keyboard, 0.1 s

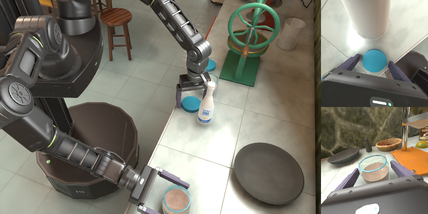R 61 779 304, 90 26 -35, -36 0 -93, 110. L 135 797 732, 0 100 0, -98 0 -19, 101. Camera 815, 1 75 66, 100 -1 0

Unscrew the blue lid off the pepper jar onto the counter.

R> a12 r1 w5 L> r15
